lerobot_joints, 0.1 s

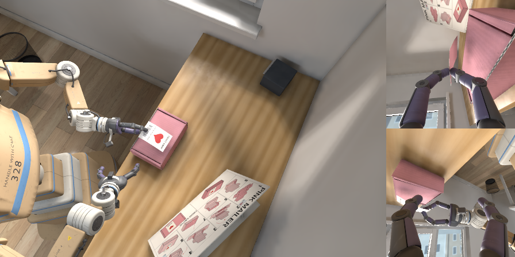R joints 111 42 -98 102 -50 25 -9, 444 -116 129, 10 64 -76, -99 14 -1, 114, tips 0 -66 147, 0 65 147. L joints 61 16 -94 102 53 -52 34, 559 13 124, 94 -34 -5, -4 4 -100, 0, tips 0 6 145, 0 -7 146. Torso joints 417. Base. Camera 654 -402 1152, 9 35 -93, 97 -22 1
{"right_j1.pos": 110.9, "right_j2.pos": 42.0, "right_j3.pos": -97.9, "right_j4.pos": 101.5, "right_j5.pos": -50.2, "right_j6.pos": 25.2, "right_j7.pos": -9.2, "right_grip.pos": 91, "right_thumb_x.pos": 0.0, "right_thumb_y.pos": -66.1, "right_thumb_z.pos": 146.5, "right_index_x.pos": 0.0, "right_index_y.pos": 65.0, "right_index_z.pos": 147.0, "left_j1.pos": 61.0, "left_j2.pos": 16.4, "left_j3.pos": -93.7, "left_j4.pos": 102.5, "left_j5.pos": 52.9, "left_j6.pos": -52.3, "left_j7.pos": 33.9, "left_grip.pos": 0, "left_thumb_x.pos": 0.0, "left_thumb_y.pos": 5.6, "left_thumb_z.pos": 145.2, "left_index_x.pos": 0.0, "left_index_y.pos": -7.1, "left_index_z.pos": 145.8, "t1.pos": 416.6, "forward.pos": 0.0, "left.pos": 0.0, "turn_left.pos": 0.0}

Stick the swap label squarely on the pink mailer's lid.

{"right_j1.pos": 110.0, "right_j2.pos": 42.0, "right_j3.pos": -97.4, "right_j4.pos": 100.6, "right_j5.pos": -49.3, "right_j6.pos": 23.3, "right_j7.pos": -7.7, "right_grip.pos": 79, "right_thumb_x.pos": 0.0, "right_thumb_y.pos": -59.1, "right_thumb_z.pos": 147.5, "right_index_x.pos": 0.0, "right_index_y.pos": 54.0, "right_index_z.pos": 149.0, "left_j1.pos": 61.0, "left_j2.pos": 16.5, "left_j3.pos": -93.6, "left_j4.pos": 102.5, "left_j5.pos": 52.4, "left_j6.pos": -52.2, "left_j7.pos": 34.3, "left_grip.pos": 0, "left_thumb_x.pos": 0.0, "left_thumb_y.pos": -0.1, "left_thumb_z.pos": 142.4, "left_index_x.pos": 0.0, "left_index_y.pos": 0.1, "left_index_z.pos": 142.8, "t1.pos": 416.7, "forward.pos": 0.0, "left.pos": 0.0, "turn_left.pos": 0.0}
